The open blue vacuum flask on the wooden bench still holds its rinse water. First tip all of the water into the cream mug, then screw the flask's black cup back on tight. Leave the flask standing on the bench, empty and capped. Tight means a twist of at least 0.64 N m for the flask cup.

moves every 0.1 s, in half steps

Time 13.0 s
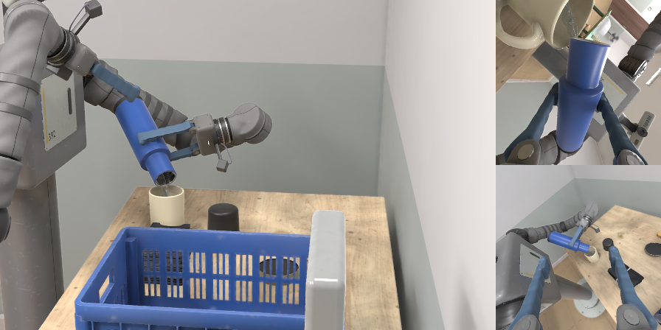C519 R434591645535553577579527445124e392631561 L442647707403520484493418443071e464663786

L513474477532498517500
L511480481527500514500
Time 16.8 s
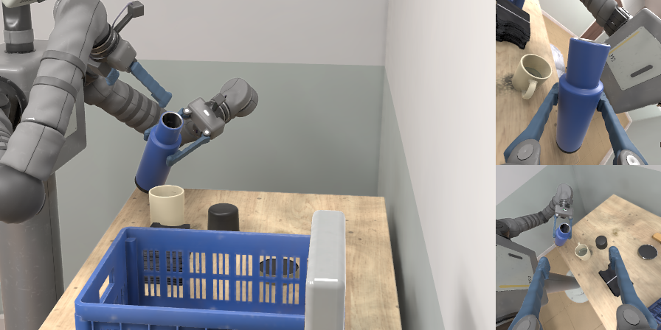C519 R450600656529570565582518445124e407620565 L450648717427533441434445551071e448666811

R591564565461492507500 L607466482460500477500e541478472
R591572562459490506500 L619468472461498478500e549474461
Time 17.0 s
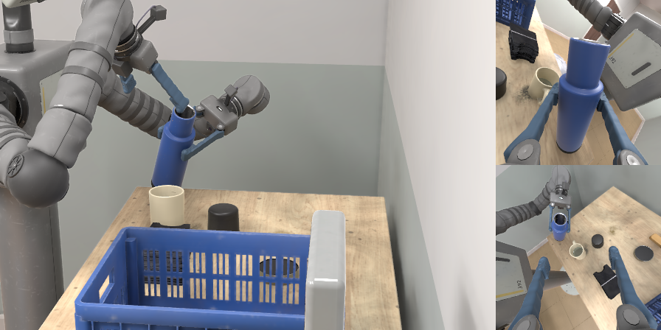C519 R458605662525578558583513446124e416615569 L460645715429531437430457557071e452665809

R587576560461488507500 L625470467463498479500e555470453
R584582558461488507500 L628476459465498481500
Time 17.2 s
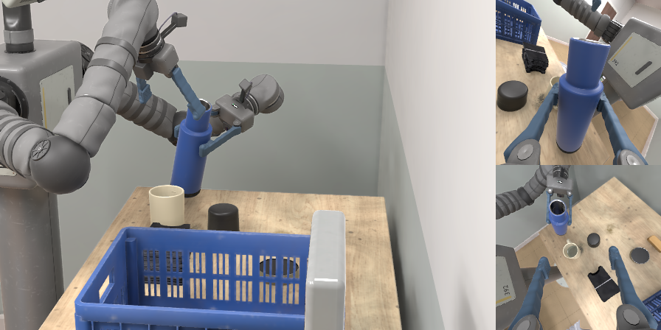C519 R465612667521585549585509448124e424611575 L470643713431528434428467561071e456662805

R579588554461488507500 L628480452468498483500
R574596551463488508500 L626488448470498484500
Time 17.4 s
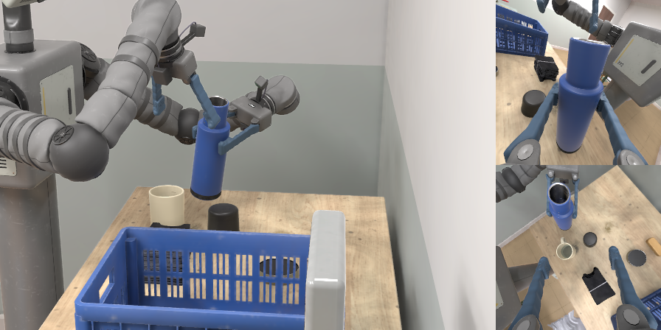C519 R472619672517590539587505450124e431607581 L481641709432525431427477564071e461659800

R568602546462488510500 L625494445471498485500
R561608542463488511500 L623502441473498484500
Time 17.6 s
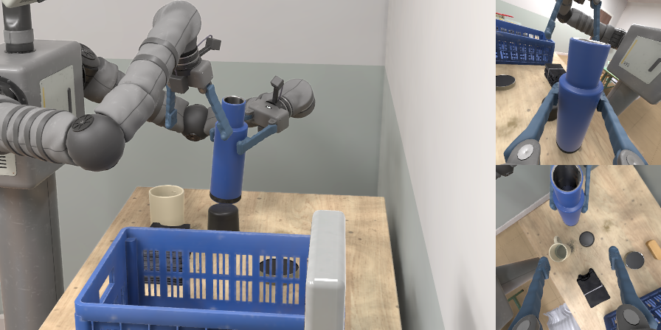C519 R477628676513595530588503453124e437605587 L492641704433521429426486566071e467654794

R554612537463486511500e561494581 L621510437476498486500
R547618530463486511500 L612522439482498488500
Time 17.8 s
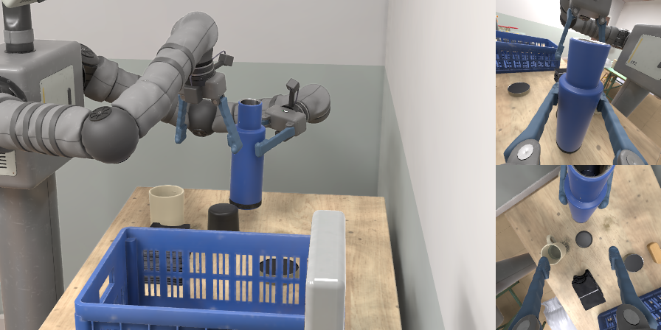C519 R482637679508598520590501456124e442604594 L502642699434519427426494567071e472649787

R541620526465486512500 L599532444487498491500
R530614520469488510500 L573538458
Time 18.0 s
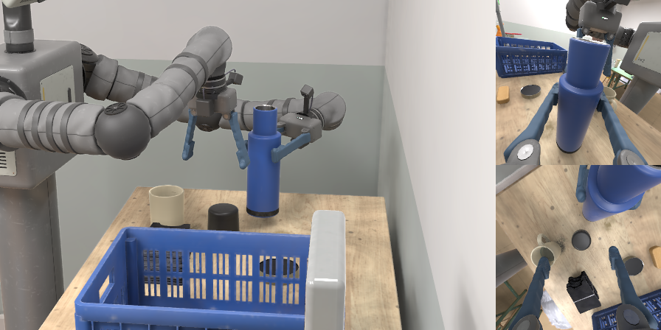C519 R486648681503600509592501460124e447604601 L510645695434517427425499567071e476643778

R521602515474490509500 L549540471
R515582510484494506500 L527536482
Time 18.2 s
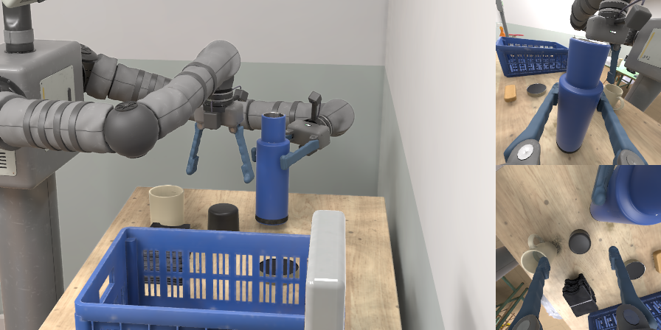C519 R487656682500600502593500463124e450605606 L514648692435517426425500566071e479638772

R510560507 L514530490
R505534503 L506520495
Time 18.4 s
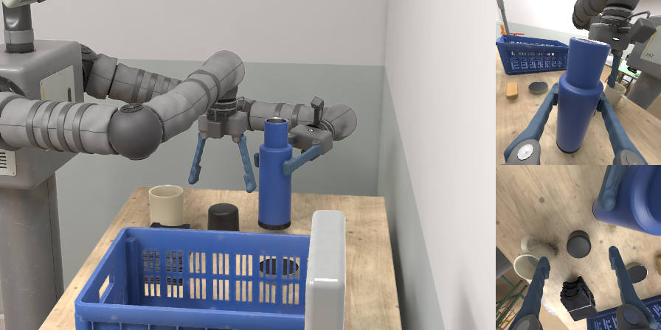C519 R488661683499600500593500463124e451606609 L515651692435517426425500566071e479637769

hold
hold
